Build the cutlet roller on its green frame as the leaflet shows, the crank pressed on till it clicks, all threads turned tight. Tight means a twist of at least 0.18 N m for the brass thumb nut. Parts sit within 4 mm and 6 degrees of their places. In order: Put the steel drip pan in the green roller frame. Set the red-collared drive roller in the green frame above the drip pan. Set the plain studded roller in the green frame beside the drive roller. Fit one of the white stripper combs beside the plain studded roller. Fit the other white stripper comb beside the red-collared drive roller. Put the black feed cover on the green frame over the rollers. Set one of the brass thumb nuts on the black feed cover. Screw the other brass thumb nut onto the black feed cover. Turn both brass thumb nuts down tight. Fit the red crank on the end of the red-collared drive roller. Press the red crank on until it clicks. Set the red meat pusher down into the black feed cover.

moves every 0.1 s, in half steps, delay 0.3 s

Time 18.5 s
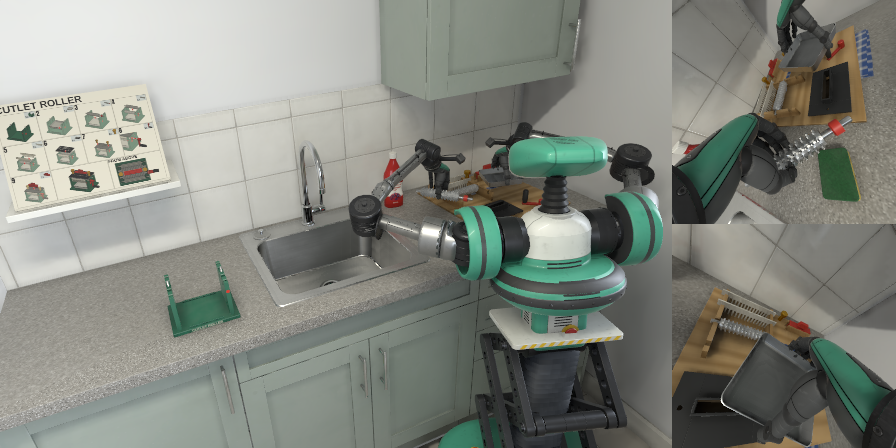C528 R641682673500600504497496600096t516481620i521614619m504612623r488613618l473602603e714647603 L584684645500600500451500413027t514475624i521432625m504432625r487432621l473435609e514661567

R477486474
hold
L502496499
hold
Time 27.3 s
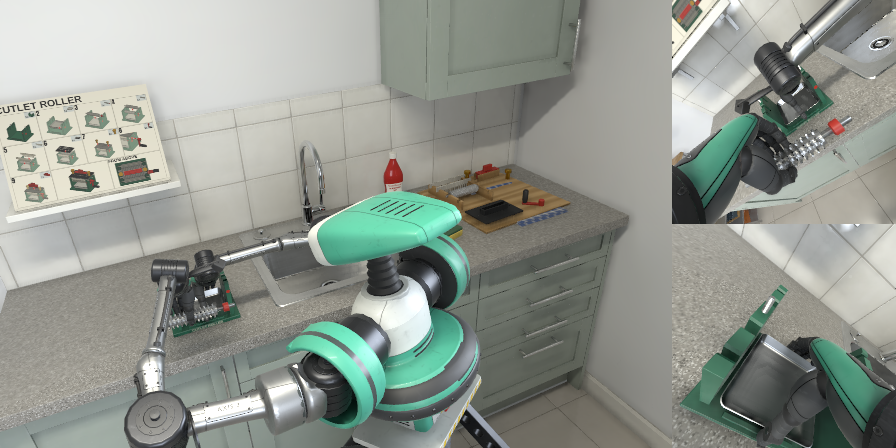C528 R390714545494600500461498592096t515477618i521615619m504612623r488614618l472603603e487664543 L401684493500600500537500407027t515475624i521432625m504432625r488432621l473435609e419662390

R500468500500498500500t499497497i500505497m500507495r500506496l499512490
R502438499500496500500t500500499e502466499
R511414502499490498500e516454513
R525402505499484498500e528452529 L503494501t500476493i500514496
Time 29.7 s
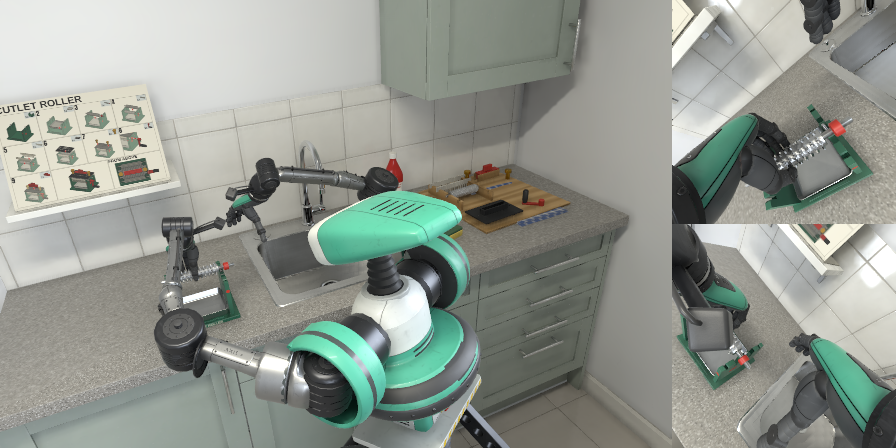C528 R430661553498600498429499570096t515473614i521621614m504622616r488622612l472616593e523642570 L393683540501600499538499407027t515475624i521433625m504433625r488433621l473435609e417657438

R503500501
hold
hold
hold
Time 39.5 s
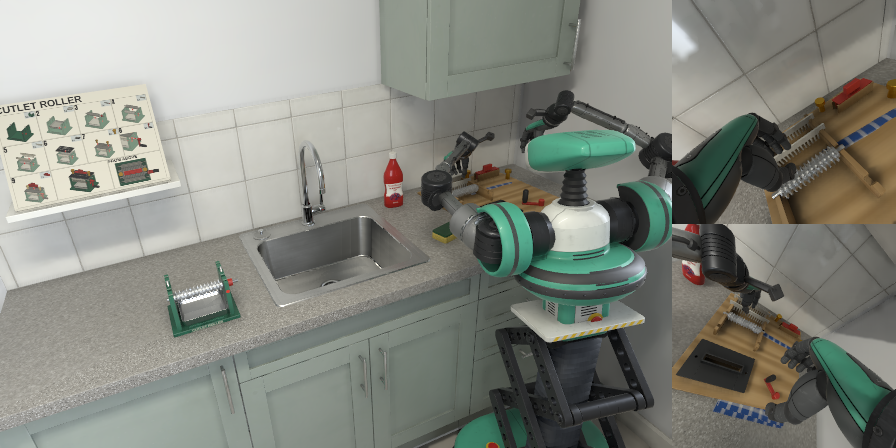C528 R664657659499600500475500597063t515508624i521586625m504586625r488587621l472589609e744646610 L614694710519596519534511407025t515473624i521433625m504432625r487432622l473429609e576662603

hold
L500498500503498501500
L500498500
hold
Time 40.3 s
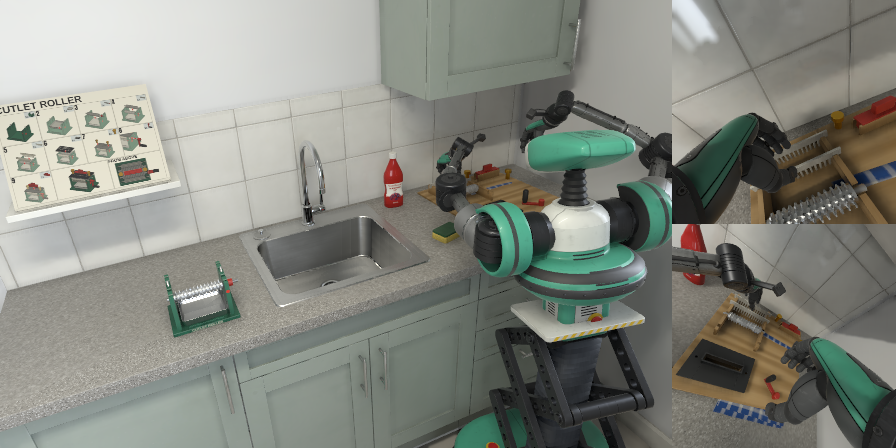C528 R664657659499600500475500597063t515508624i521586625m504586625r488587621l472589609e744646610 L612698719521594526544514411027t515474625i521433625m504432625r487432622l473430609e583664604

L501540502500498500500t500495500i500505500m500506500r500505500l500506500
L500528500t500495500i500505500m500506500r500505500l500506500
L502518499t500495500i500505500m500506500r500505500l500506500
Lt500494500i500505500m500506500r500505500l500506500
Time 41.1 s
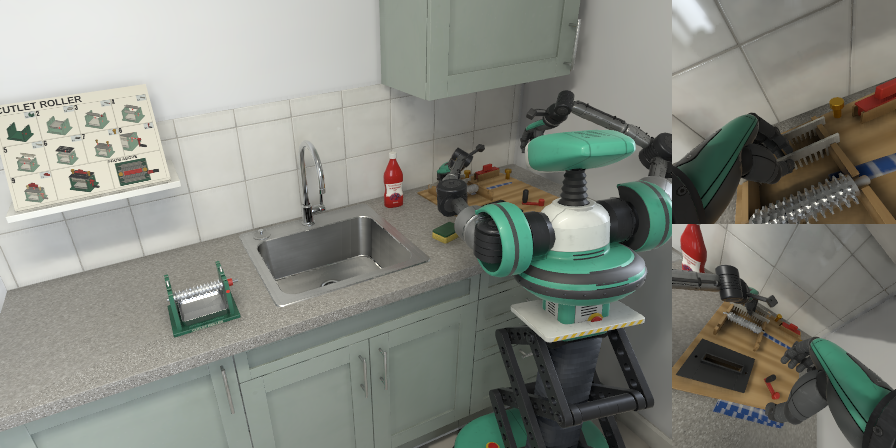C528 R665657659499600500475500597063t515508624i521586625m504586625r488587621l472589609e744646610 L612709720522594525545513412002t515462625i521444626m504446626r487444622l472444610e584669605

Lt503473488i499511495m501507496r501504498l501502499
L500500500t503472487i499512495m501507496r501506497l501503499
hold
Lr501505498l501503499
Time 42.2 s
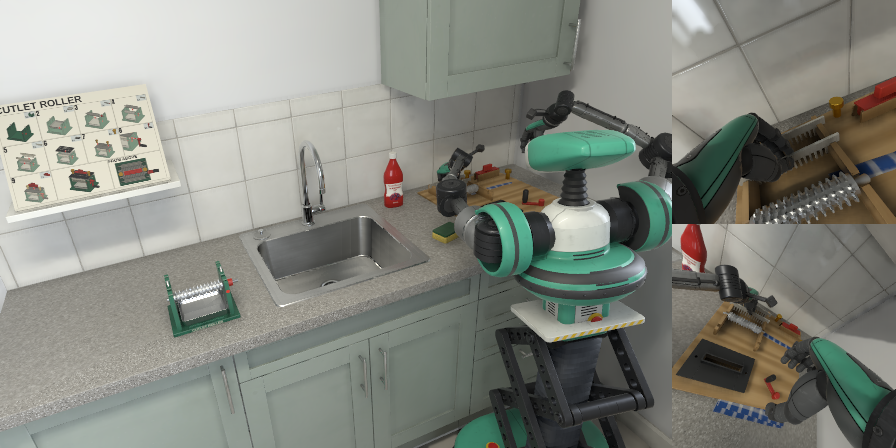C528 R664657659499600500475500597063t515508624i521586625m504586625r488586621l472589609e744646610 L612709720522594525544513411000t515460625i522447625m505447625r487448622l472448610e584668605

R499498498t500512499i500492500m500495500 L505438419492518510500
Rt500502500i500498500m500499500 L505460399492520510500t501474488i498514494e403474465
Rt500498500i500501500m500499500 L504474390491520511500e408478459
L506476389491520511500e424480460
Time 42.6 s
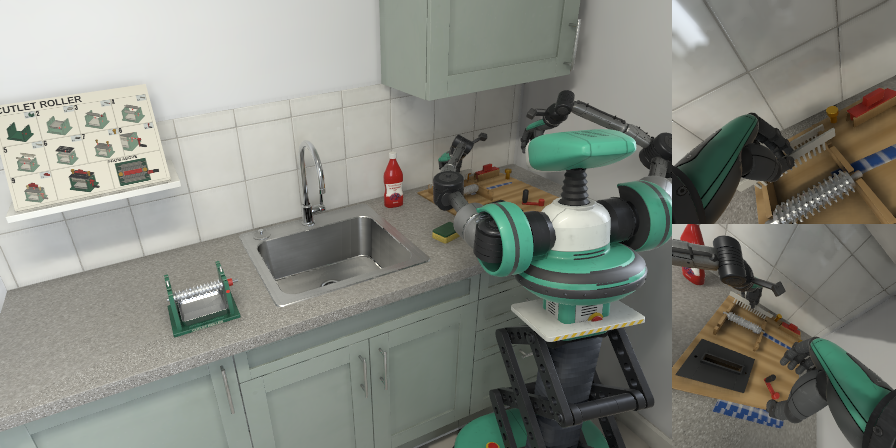C528 R665657659499600500475500597055t515513624i521582625m504583625r488583621l473585610e744646610 L613693712519596520535512407000t516460624i522445626m505447625r488450622l473450609e573660602

L507478388490520510500e433484459
L507474391490522510500
L507474391489522512500
R497502502 L507476388489520512500
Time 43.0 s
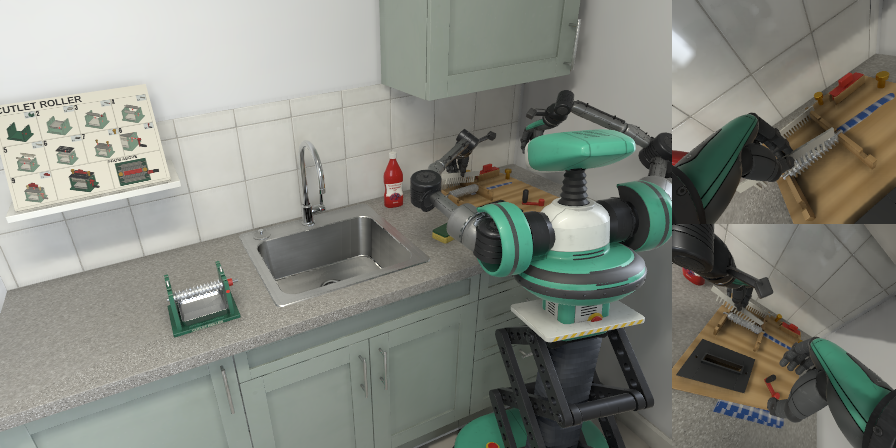C528 R664657659499600500475500597053t515513624i521581625m504582625r488582621l473584610e744646610 L614687690513598513521510403000t516460624i521445626m505448625r488450621l473450609e556656593

R483516517500498500500 L507476388491520511500e462482463
R465532537500496500500 L506476393491520511500e468478464
R449544552500494500500 L505480412490518510500
R440552564500492500500 L503486434492512506500
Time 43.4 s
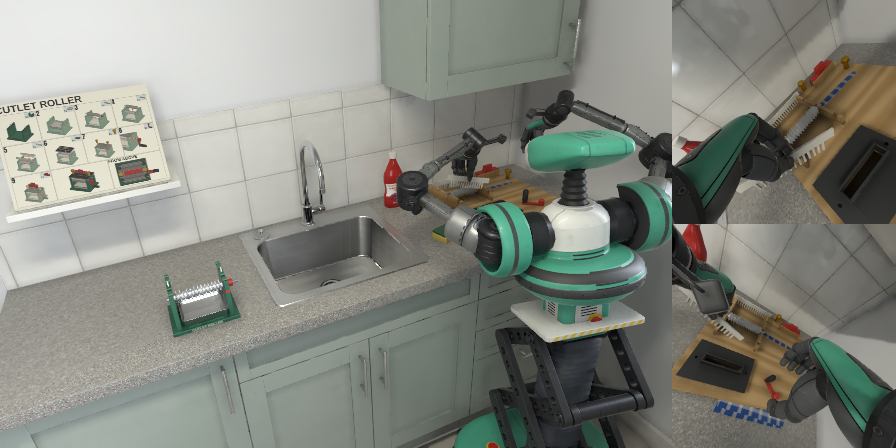C528 R664657660499600500475500597053t515513624i521581625m504582625r488582621l473584610e743646611 L615682667506600506506505400000t516460624i521445626m505448625r488450621l473450609e547653585

R437554568502492499500 L502492464495508503500
R437554568502492499500
R436554566502492499500e437516529
R436554566500492500500e437516524 Lt500475488
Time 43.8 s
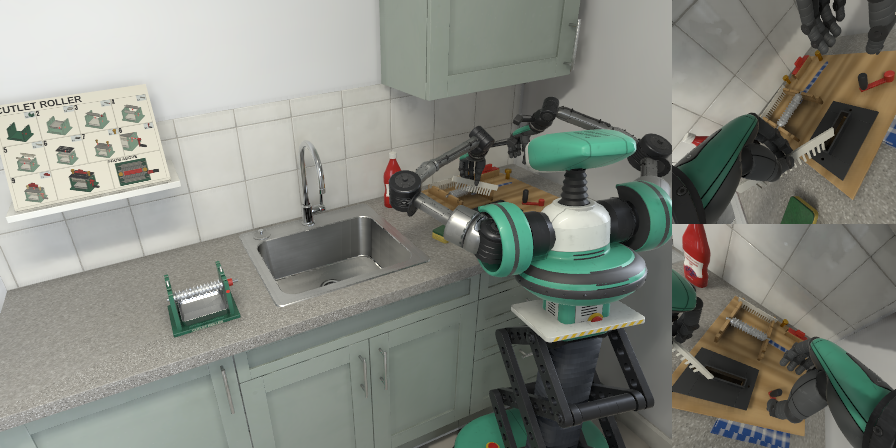C528 R653667671499600499470501595053t515513624i521581625m504582625r488582621l473584610e733649618 L616678650501600501495501400000t516460624i521445626m505448625r488450621l473450609e543651580

R436552566501492502500e431518523
R435552567503492501500e426522520
R435552567503492501500e417518516
R435552567503494501500
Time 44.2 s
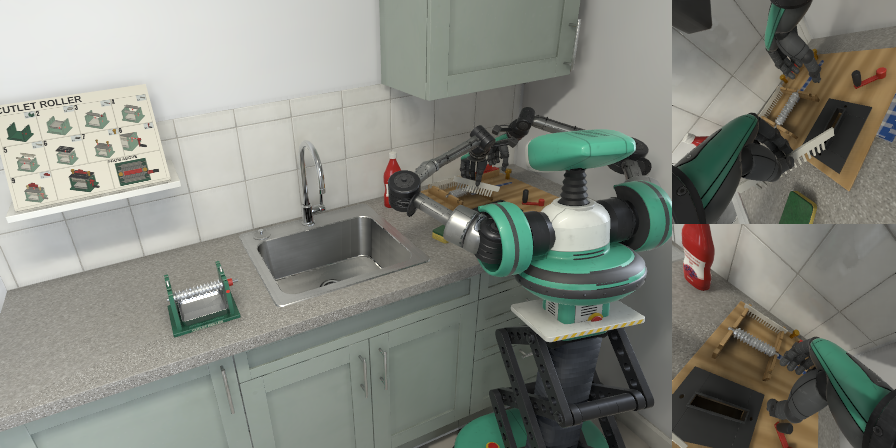C528 R640678685500600499464501593053t515513624i521581625m504582625r488582621l473584610e719653624 L616678649500600500494500400000t516460624i521445626m505448625r488450621l473450609e543651581

R437552568503494501500 Lt500475489m500505498
R441550565503492501500
R459552543503494501500
R479548519503496501500
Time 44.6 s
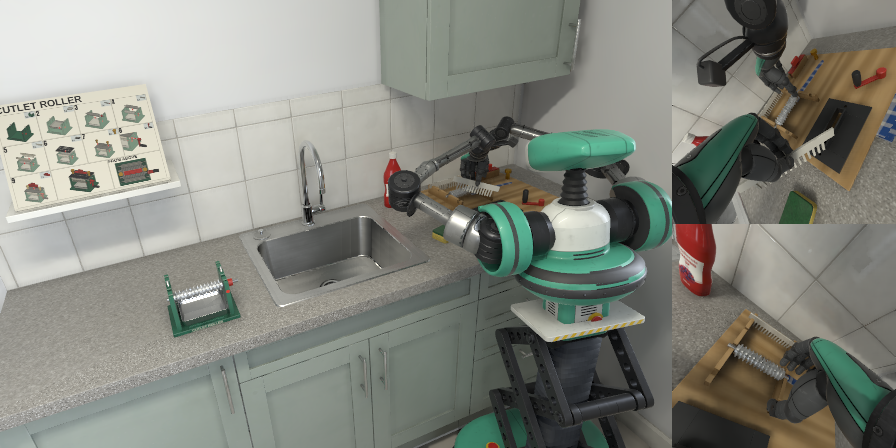C528 R626689699501600499459502591053t515513624i521581625m504582625r488582621l473584610e700657626 L616678649500600500494500400000t516460624i521445626m505448625r488450621l473450609e543650581

R496528508
hold
hold
L499500498
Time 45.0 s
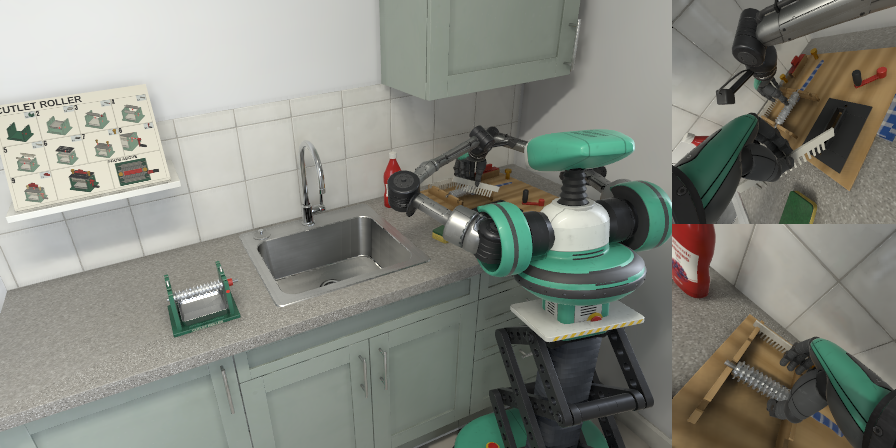C528 R619700706501600499456502590053t515513624i521581625m504582625r488582621l473584610e689662625 L616678649500600500494500400000t516460624i521445626m504447625r488450621l473450609e543651581

hold
hold
hold
R499498498 L499498498
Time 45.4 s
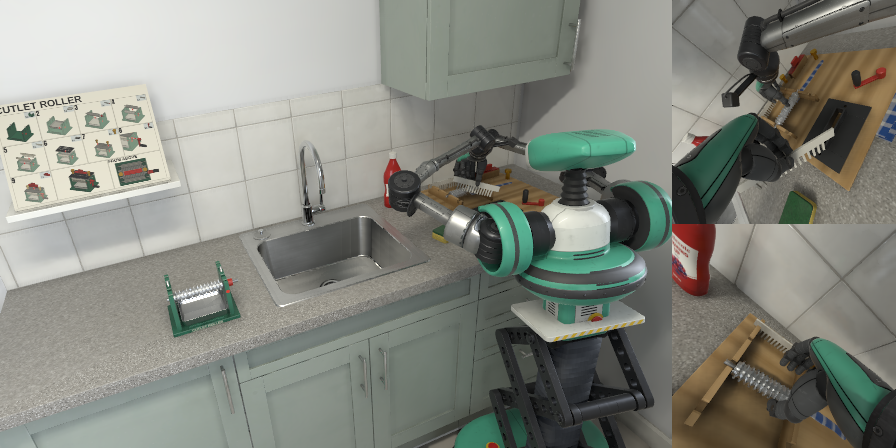C528 R619700707501600499456501590053t515513624i521581625m504582625r488582621l473584610e689662625 L616678649500600500494500400000t516460624i521445626m504447625r488450621l473450609e543651581

hold
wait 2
R502520499499500498500t500503500i500497500m500497500r500497500l500499500
R502540499t500505500i500495500m500495500r500495500l500496500
R501548497499500498500i500495500m500495500
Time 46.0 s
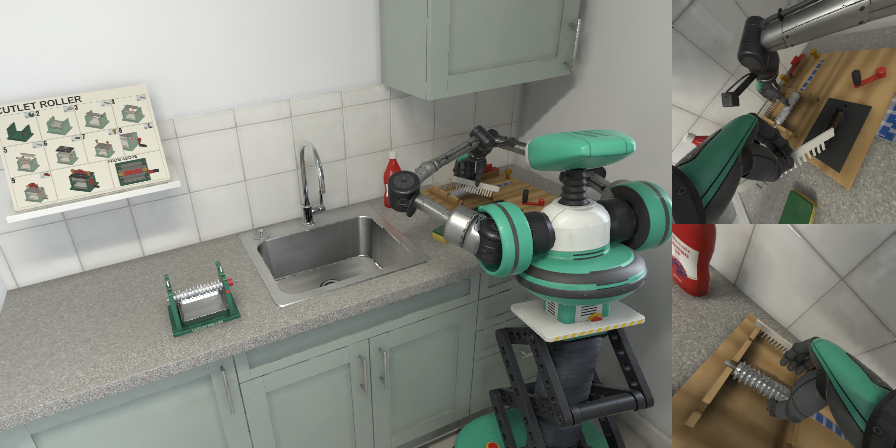C528 R619700707501600499456501590053t515513624i521581625m504582625r488582621l473584610e689662625 L615678649500600500494500400000t516460624i521445626m504447625r488450621l473450609e543651580

R502538499t500504500i500495500m500495500r499495500l500497500
R502526499t500504500i500495500m500495500r499495500l500497500
R500518500t500504500i500495500m500495500r500495500l500497500
Rt500504500i500495500m500495500r500495500l500497500
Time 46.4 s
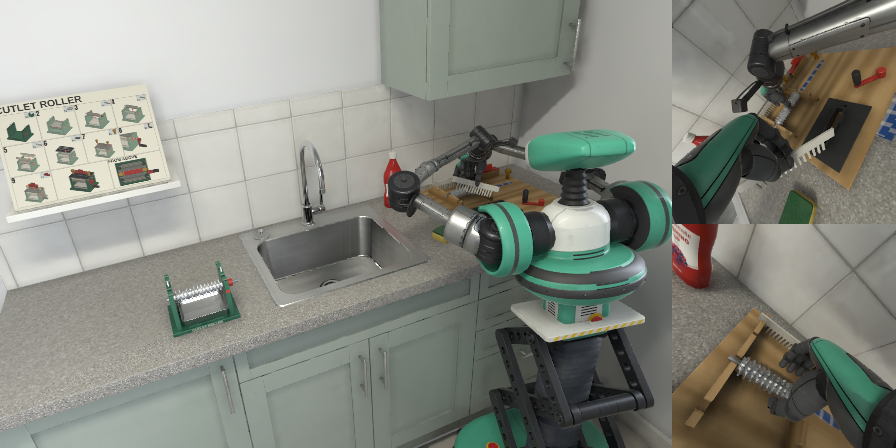C528 R619708706502600499456502590044t515517624i521576625m504577625r488578621l473580610e690666625 L615678649500600500494500400000t516460624i521445626m504447625r488450621l473450609e543651580

Rt500504500i500495500m500495500r500495500l500497500
Rt499504500i500495500m500495500r500495500l500496500
R501500497t499504500i500501500m500499500r500495500 Lt499475489i499515493
Rt500504499i500498499m500499499r500494500l500495500
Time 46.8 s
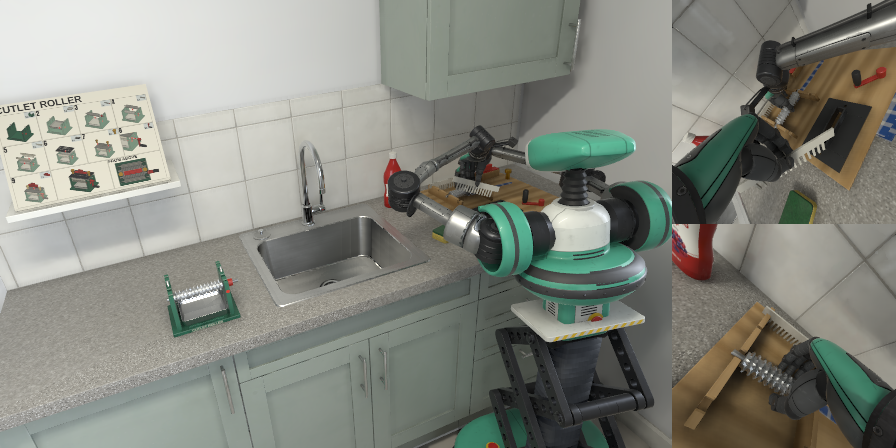C528 R619711706502600499456502590034t516522624i521570625m504571625r487571622l473577610e690667625 L615678649500600500494500400000t516460624i521445626m504447625r488450621l473450609e543651580

Rt501513496i499493498m500496498r500498499l500492500
Rt502522494i499487497m500493498r501496499
Rt502524493i499486497m500492498r501495498
Rr501495499
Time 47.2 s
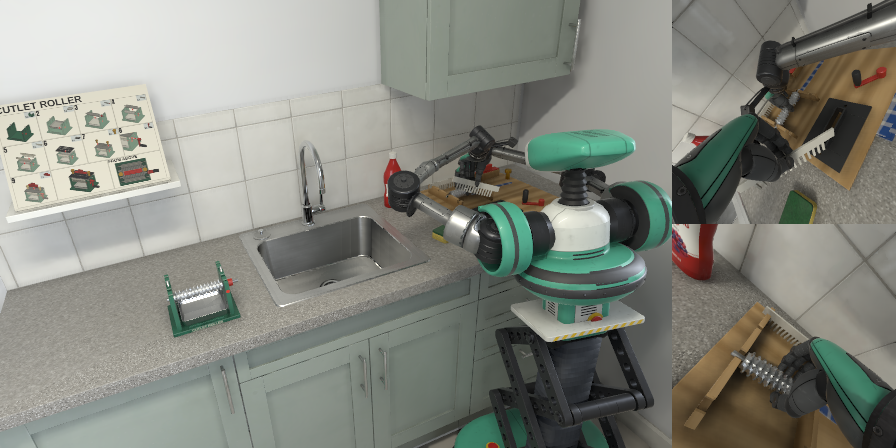C528 R619711706502600499455502590030t515524624i521569625m504569625r487568622l472572610e690667626 L615678649500600500494500400000t515460624i520445625m504447625r488450621l473450609e543651580

Ri500485496m500491497l500498500
R502494499 L498498494500502500500
R505470489499502498500t502523493 L485486471500510500500
R508444473497506499500e527466503 L470474450500520500500
R515426444493514500500 L465468439501524502500
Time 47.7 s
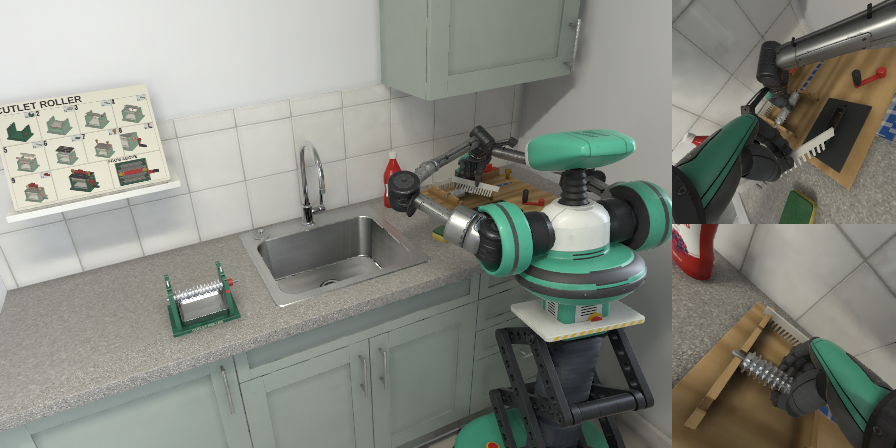C528 R619711706502600499455502589027t515526624i521568625m504569625r488569622l472565610e690667626 L615678649500600500493500400000t515460624i520445625m504447625r488450621l473450609e543651580

R521426418488520501500 L471472444501522502500
R525430410486524500500 L484482467500514500500
R528434410484524499500
R526434411484524499500e537458494 L498500501
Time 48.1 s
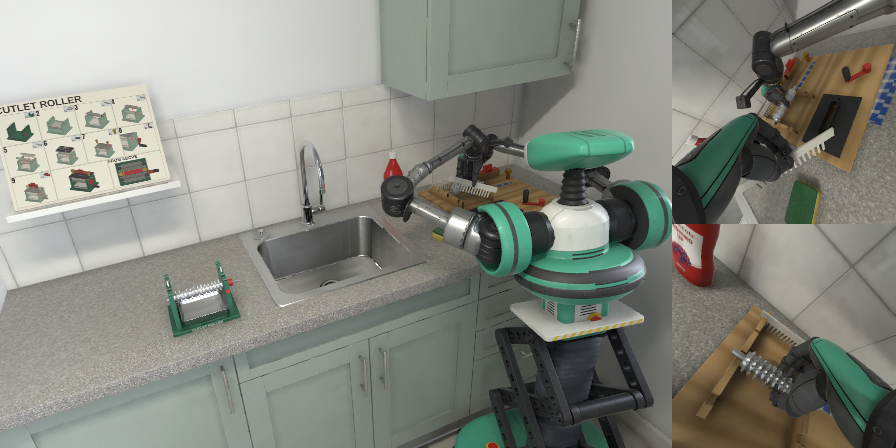C528 R621701699502600495461505592027t516525624i521568625m504568625r488567622l472564610e699660626 L609673640500600500480500402000t515460624i520445625m504447625r488450621l473450609e535652571

R526434411484524499500e535460491
R525432410484524499500e529464490
R523434411484522499500e522466490
R519444426487520499500
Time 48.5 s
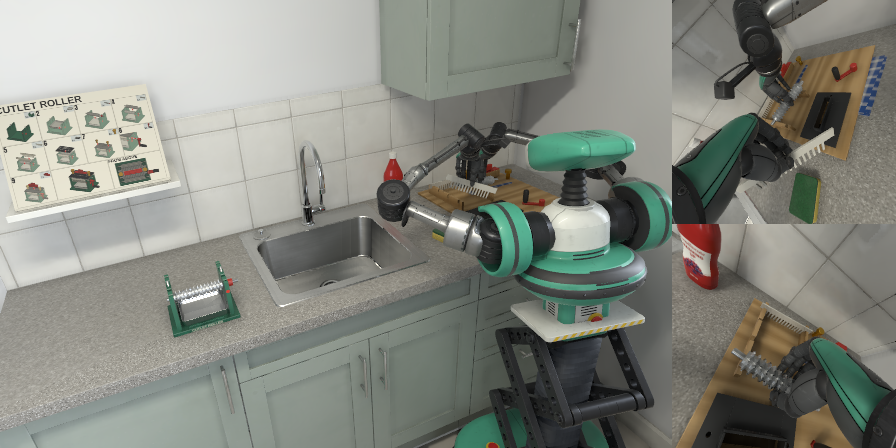C528 R626688680500599485478514596027t516525624i521568625m504568625r488567622l472564610e708653625 L608672638500600500476500403000t515460624i520445625m504447625r488450621l473450609e534652569

R516458445490514500500
R508474470493508500500
R502488489
Rt500524492i499486496m501493498r500496499
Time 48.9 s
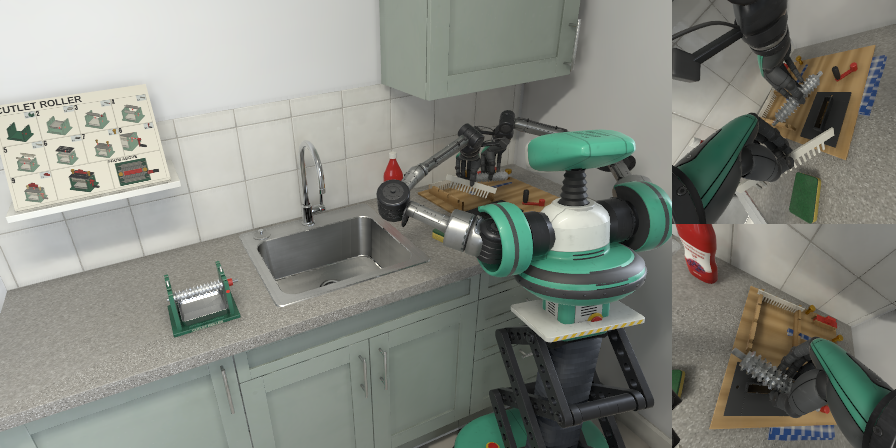C528 R631676663498597477493523597027t516525624i521568625m504568625r488567622l472564610e712647623 L608672637500600500476500403000t515460624i520445625m504447625r488450621l473450609e534652569

hold
hold
B500504503
B499512508
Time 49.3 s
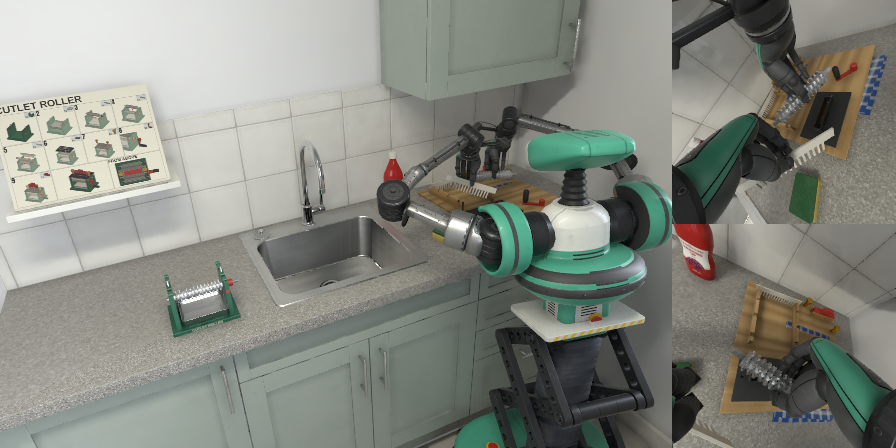C528 R631675660497597475495525597027t516525624i521568625m504568625r488567622l472564610e712647623 L608672637500600500476500403000t515460624i520445625m504447625r488450621l473450609e534652570

B498521514
B496530520
B495538526
B495544530
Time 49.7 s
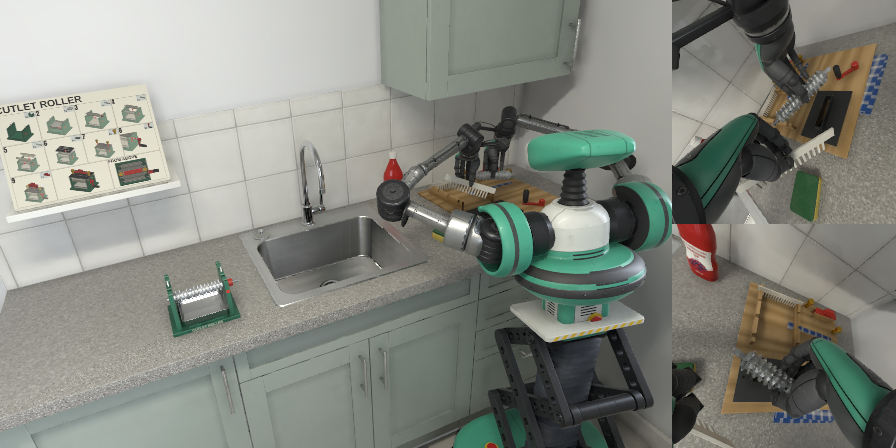C528 R628675660497597474493525597027t516526624i521568625m504568625r487567622l472564610e706647623 L605672636499600500478500403000t515460624i520445625m504447625r488450621l473450609e529652566

B494549533
B493553536
Rt499523493 B493556539
B493558540
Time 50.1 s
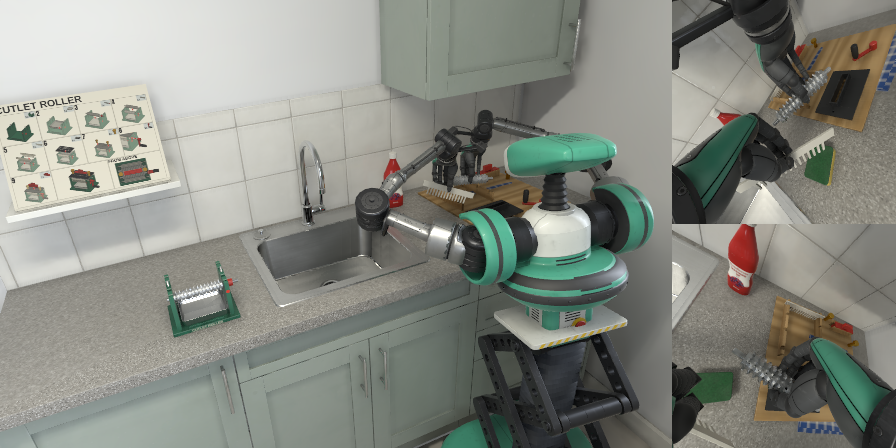C528 R601674652500597474486525596027t516526624i521568625m504568625r487567622l472564610e681647622 L580672626500600500485500401000t515460624i520445625m504447625r488450621l473450609e510652549

B492559540
B492557539
B493554537
Lt498475489m500504499 B494550535
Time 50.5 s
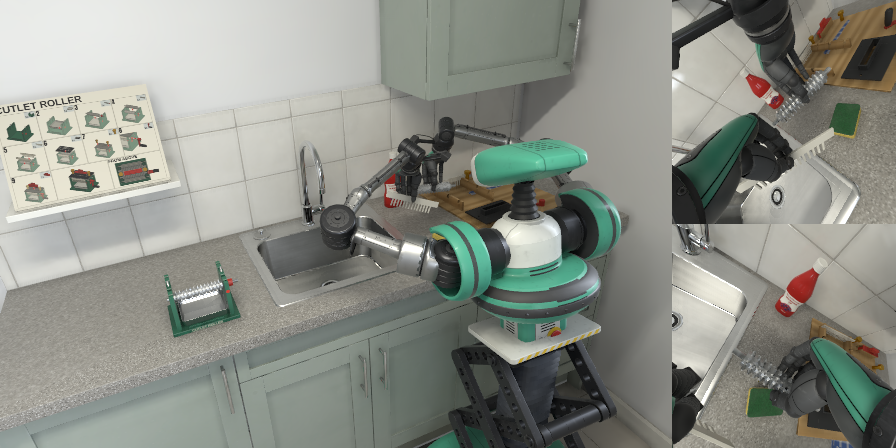C528 R565675637503597475475525594027t516526624i521568625m504568625r487567622l472564610e647647616 L546672610500600500497500400000t515460624i520445625m504447625r488450621l473450609e485652525

B495545531
B495539527
B496532521
B497524516
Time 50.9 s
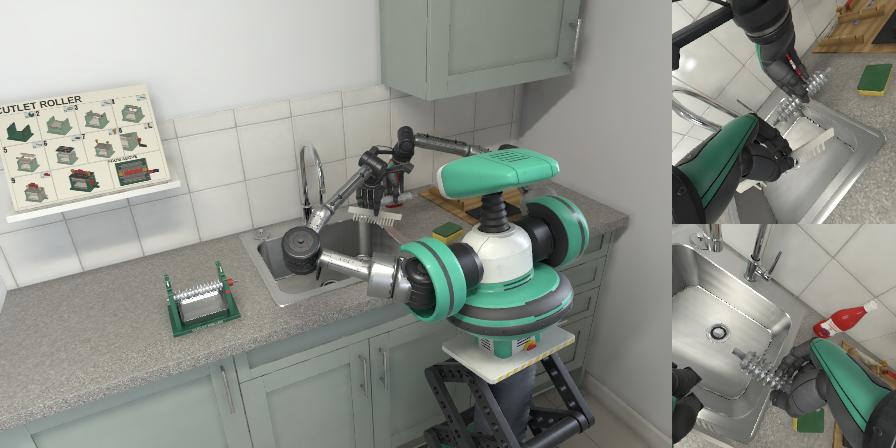C528 R532674619505597475465525590027t516525624i521568625m504568625r487567622l472564610e618647608 L517672590500600500507500400000t515460624i520445625m504447626r488450622l473450609e466652500

B499515510
Rt498524492i500486496 B500507505
B502506505
B504514511
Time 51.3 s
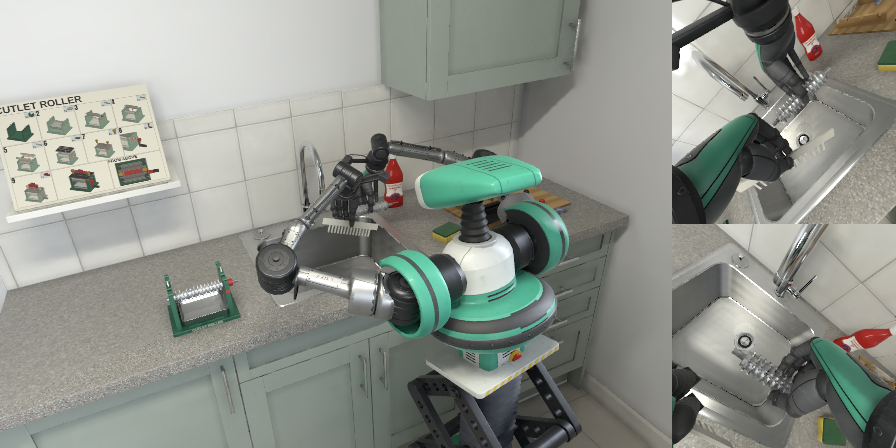C528 R515674608507597476460525588027t516525624i521568625m504568625r487567622l472564610e604647603 L502672578500600500513500401000t515460624i520445625m504447626r488450622l473450609e458652487

B508527518
B510538526
B513548533
B514555538
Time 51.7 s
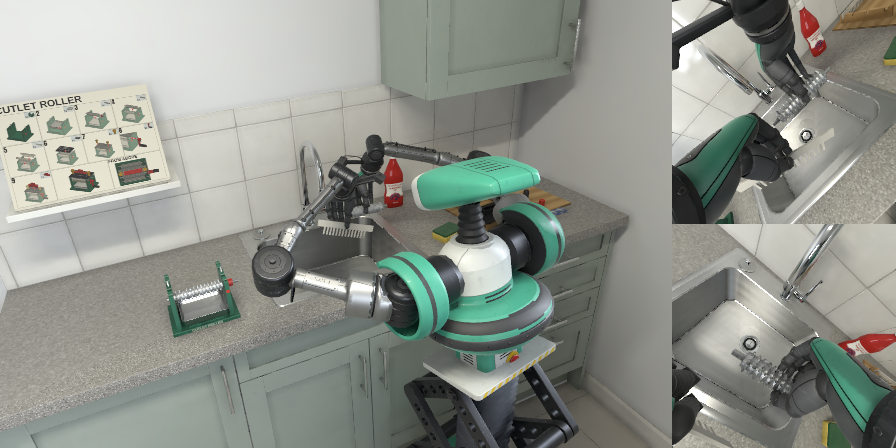C528 R510674606506597475458525587027t515526624i521568625m504568626r487568622l472564610e595647602 L498672576499600500515500401000t515460624i520445625m504447626r488450622l473450609e452652482

B516561541
B516564544
B517566546
B516565546
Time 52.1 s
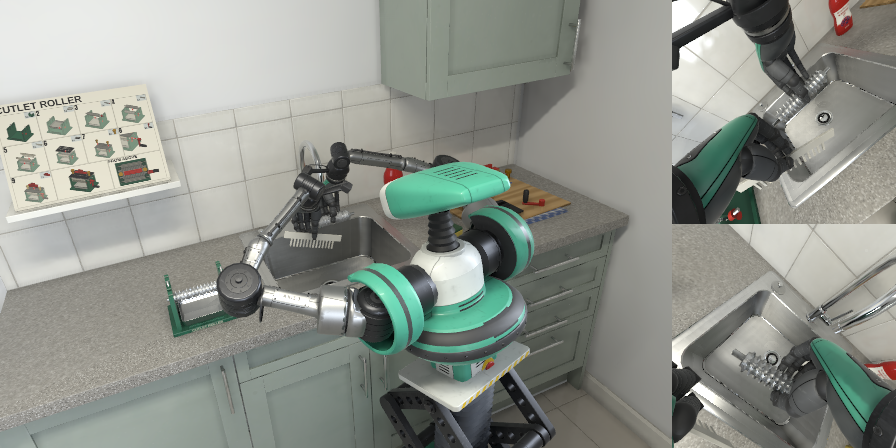C528 R473675588510597476448525582027t515526624i521568625m504568626r487568622l472564610e561647595 L463672556500600500527500404000t515460624i520445625m504447626r488450622l473450609e432652461

B516563544
L504498499t499476489i500514494m500505497 B515559541
B514553537
B512545532
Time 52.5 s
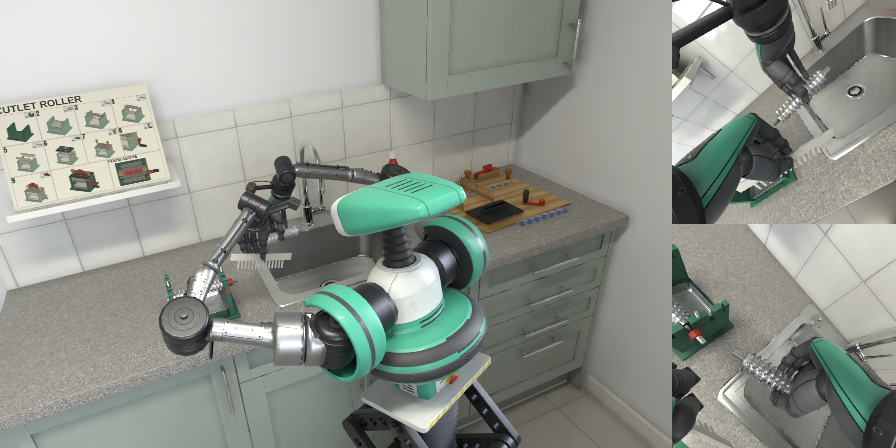C528 R438675566513597478439525575027t515526624i521568625m504568626r487568622l472564610e521647581 L433672533500600500538500407000t515460624i520445625m504447626r488450622l473450609e411652432

Li498513495m500504498 B510535525
Rt500523492r500495498 B507525517
B504513509
Li499514493
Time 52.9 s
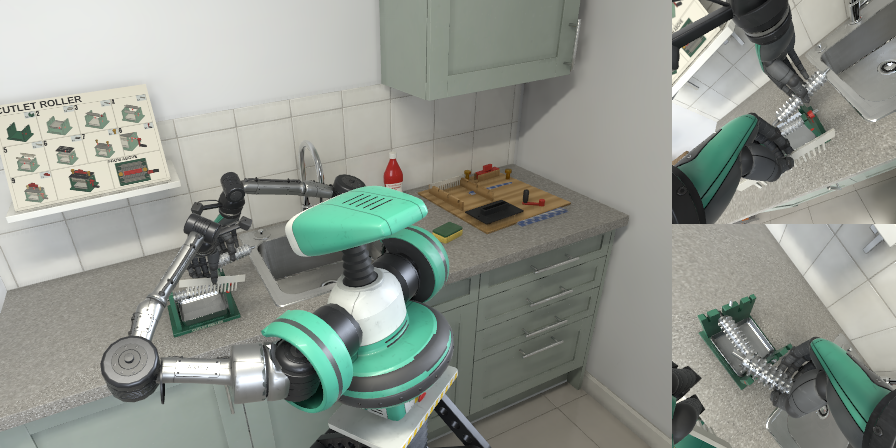C528 R410675543515597480432525569027t515526624i521568625m504568626r487568622l472564610e494647569 L408672510500600500547500412000t515460625i522446625m504447626r488450622l473450609e399652409

hold
hold
hold
hold
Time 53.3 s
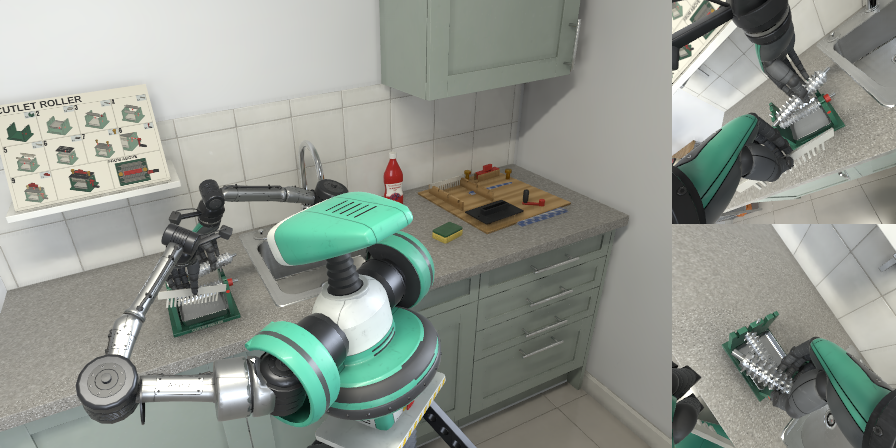C528 R405675538516597480430525567027t515525624i521568625m504568626r487568621l472564610e490647566 L404672505500600500549500413000t515459624i521445625m503447626r488450622l473450609e397652405

R480502509497510495500
R461504527492520491500
R445508540488528489500
R440510544486532487500
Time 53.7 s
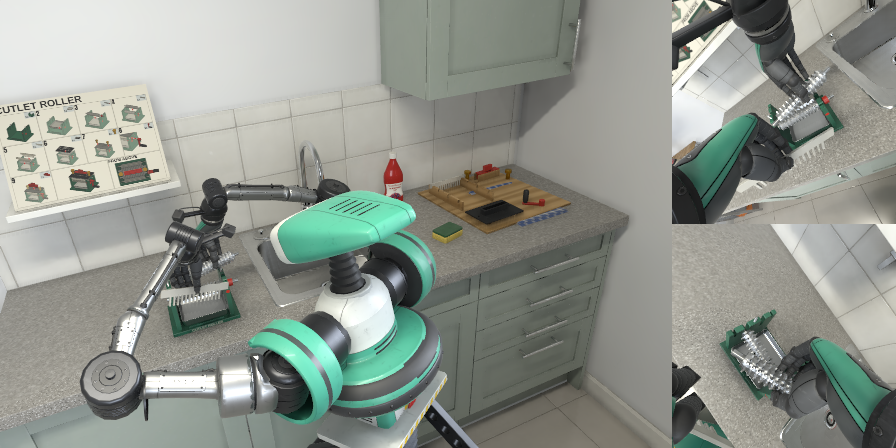C528 R405675538516597479430526567027t515525624i521568625m504568626r487568621l472564610e488647566 L404672505500600500549500413000t515459624i521445625m503447626r488450622l473450609e397652405

R441512541488532486500
R445512536489530488500
R461520525492526491500
R480530514493522493500
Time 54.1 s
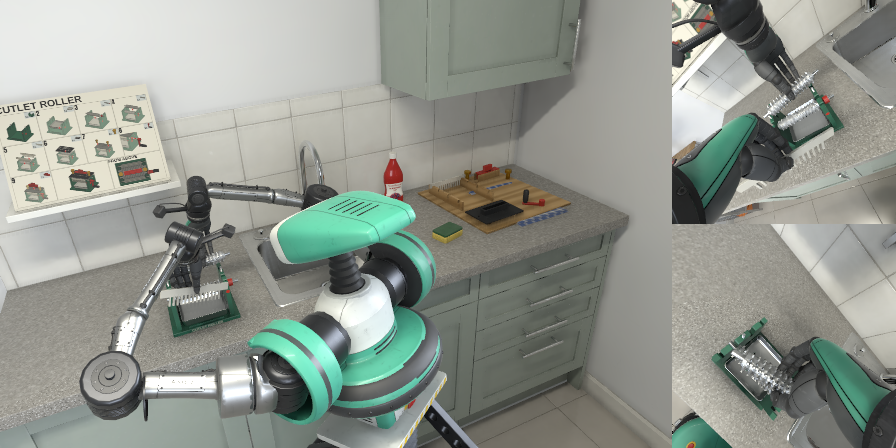C528 R394677546519592467448538577027t515525624i521568625m504568626r487568621l472564610e477648555 L404672506500600500549500413000t515459624i521445625m503447626r488450622l473450609e397652405

R495526506495514496500
R502512503499506498500
hold
R502496499
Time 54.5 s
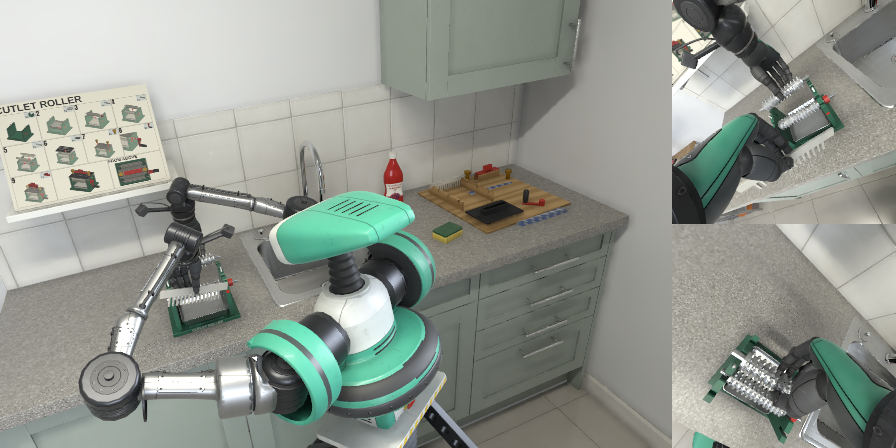C528 R387683550519588457466547581027t515525624i521568625m504568626r487568621l472564610e469650544 L404672505500600500549500413000t515459624i521445625m503447626r488450622l473450609e397652405

hold
hold
R503500501498498501500
R506504501498496504500
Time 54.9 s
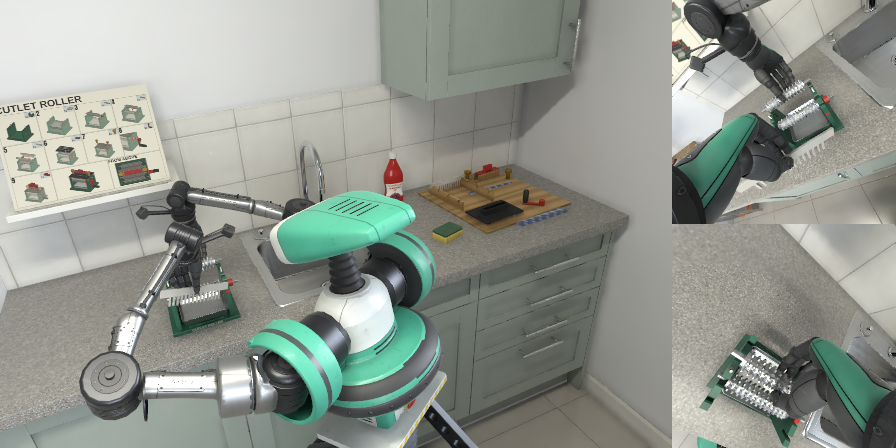C528 R387684550519588457467547582027t515525624i521568625m504568626r487568621l472564610e469650544 L404672505500600500549500413000t515459624i521445625m503447626r488450622l473450609e397652405

R508508502498496504500
R506506501
R502510499
R501516497
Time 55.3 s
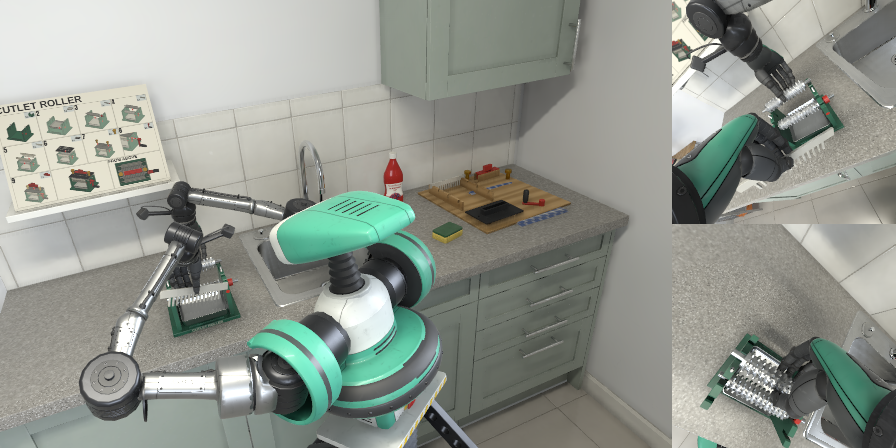C528 R387685550518588456465547581027t515525624i521568625m504568626r487568621l472564610e471651548 L404672505500600500549500413000t515459624i521445625m503447626r488450622l473450609e397652405

R502534499
R503550501e509522520
R503550501497500499500t501523493m500492497r500496499e509520516
R503534498e505512511
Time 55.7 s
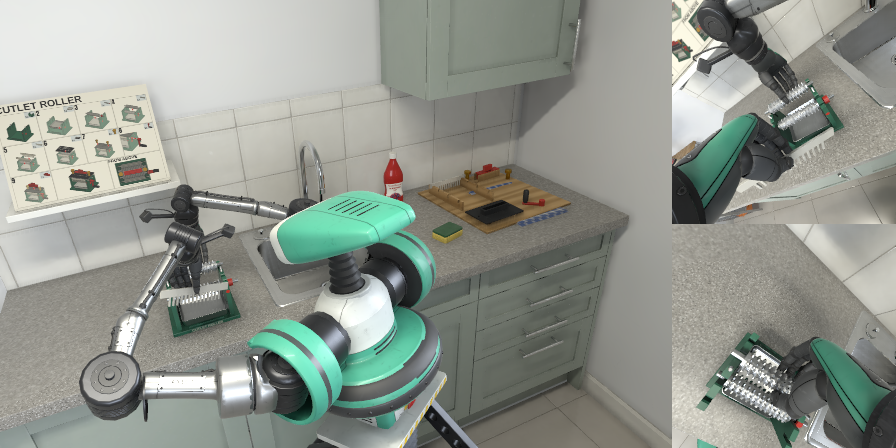C528 R388689550518588456464547580027t515525624i521568625m504568626r487568621l472564610e472654550 L404672505500600500549500413000t515459624i521445625m503447626r488450622l473450609e397652405

R502512496
hold
R501498497
hold
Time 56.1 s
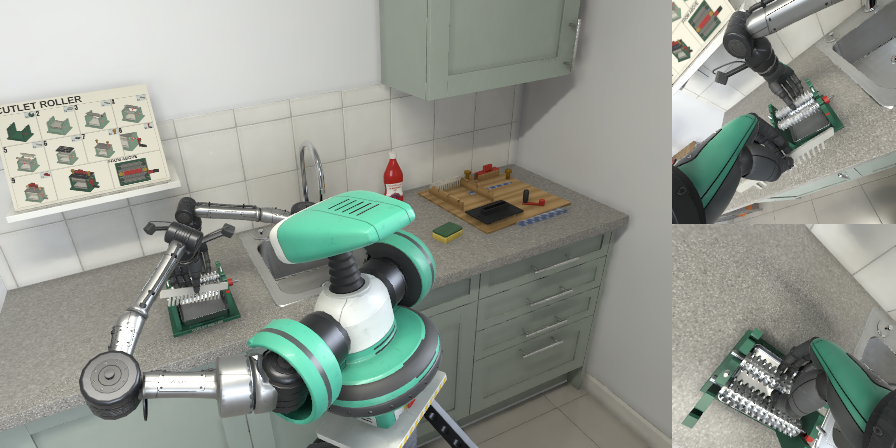C528 R388697550518588455464548580027t516526624i521568625m504568625r487568621l472564610e473657553 L404672506500600500549500413000t515459624i521445625m503447626r488450622l473450609e397652405

Rt500522494m500493497
R501500497t500511498i500493499m500496499r500498499
R501498497t500499500i500501500m500500501r500501500 L502498499
Rm500501500l500501500 L502496499
Rt500499500i500502500m500502500r500502500l500502500
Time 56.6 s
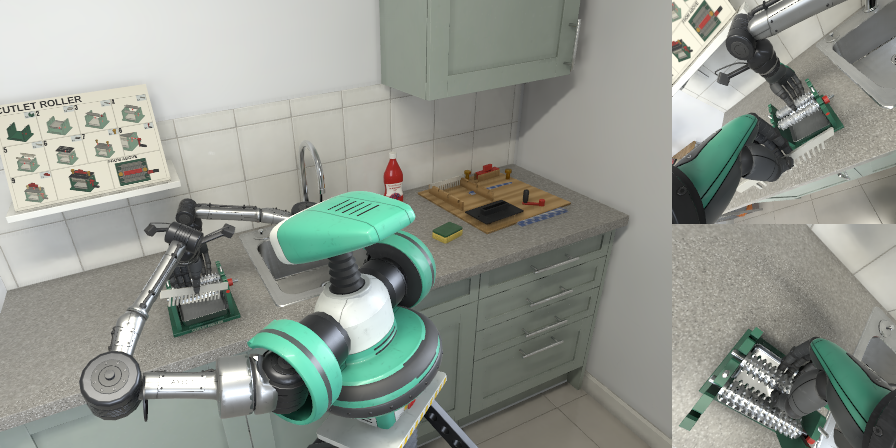C528 R388697550518588455464548580027t515525624i521568625m504568625r487568621l472564610e473657553 L404672505500600500549500413000t515459624i521445625m503447626r488450622l473450609e397652405

Rt500498500i500502500m500502500r500502500l500503500
Rt500496500i500503500m500503500r500503500l500504500
Rt500490500i500509500m500508500r500508500l500512500
Rt500483500i500512500m500513500r501513500l499518500
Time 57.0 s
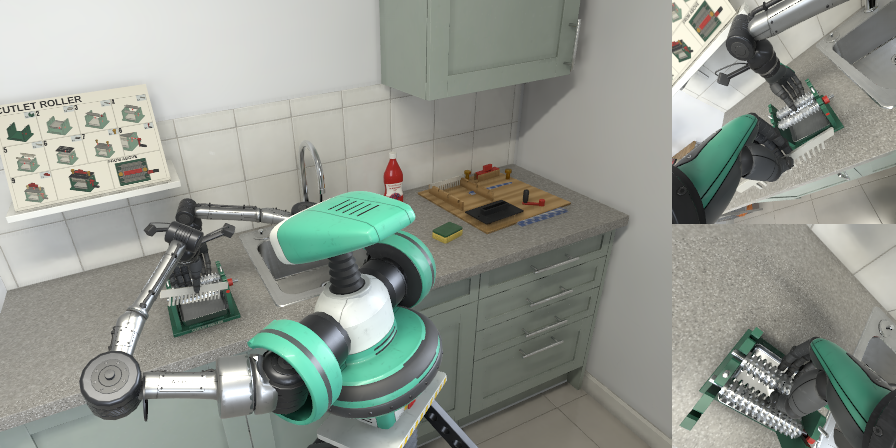C528 R388697550518588455464548580031t515524624i521571626m504570626r487570621l472566610e473657553 L404672505500600500549500413000t515459624i521445625m503447626r488450622l473450609e397652406

R498480508t500481500l501514500
R491452518t500481500l501508499
R499422520502494503500t499492500l501503499
R515406507502484510500t500502500m500500499
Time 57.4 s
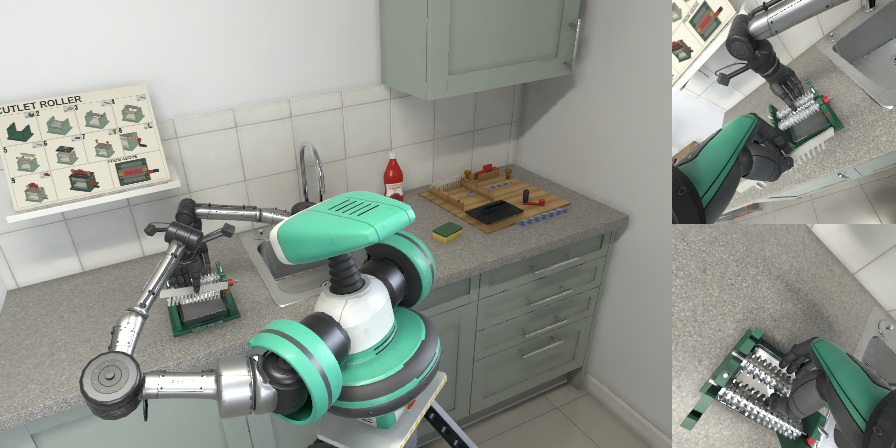C528 R388697551518587455464548580048t516518624i521581626m504581626r487580622l472581610e472656552 L404672506500600500549500413000t515459624i521445625m503447626r488450622l473450609e397652406

R540422499502480513500t500506500 L496500512502502499500
R566458493501480512500 L491502533505502497500
R582486492500480510500t500503500e585504587 L484502547507504495500
R596496487500480510500 L473502567509504492500
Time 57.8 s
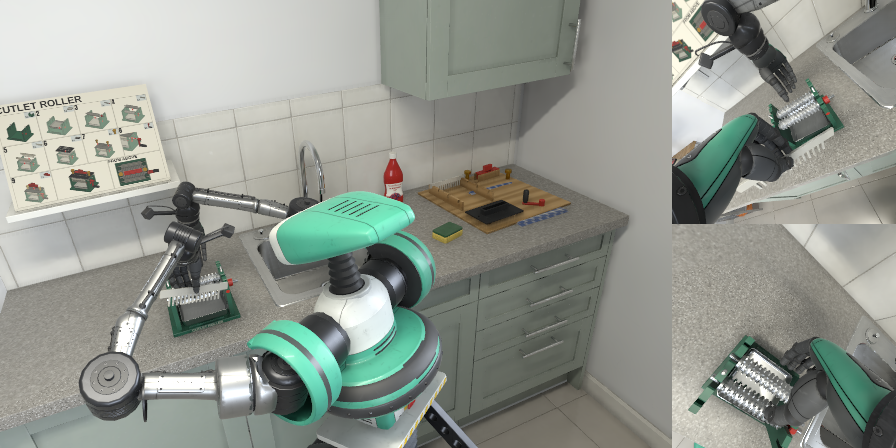C528 R390679553517589458454545577062t515507624i521584626m504584625r488584621l473586609e476650554 L404672506500600501549500413000t515459624i521445625m503447626r488450622l473450609e396652406

R610496483500478510500 L466502584512506489500
R617496482498474511500 L464502596515508490500
R617494482499474513500 L463500598515508490500e499504569
R612508483499474513500 L463500598515506490500
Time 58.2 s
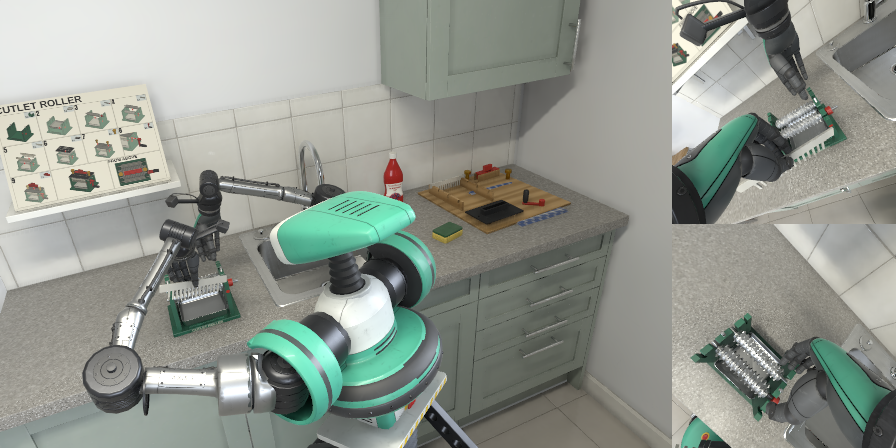C528 R406677551515591461442540571059t515509624i521584626m504584625r488584621l473586609e496652572 L400672517506600505547502412000t515459624i521445625m503447626r488450622l473450609e395654415

R601526484499474513500 L462500597515506490500
R565546489498478508500e584528520 L462502597515506490500
R528556495499484506500e550524509 L462502597515506490500
R506542498498490504500 L470518572513506491500
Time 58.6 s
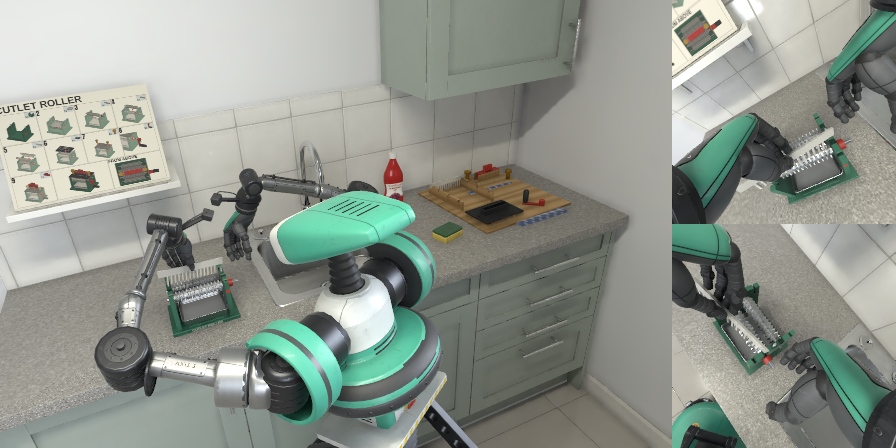C528 R430678548513593464426533559059t515509624i521584626m504584625r488584621l473586609e519658581 L392672538514598514542507410000t515459624i521445625m503447626r488450622l473450609e395656431

R499520498 L483534539512504492500
L494530512
L497510499504500499500
R502498499
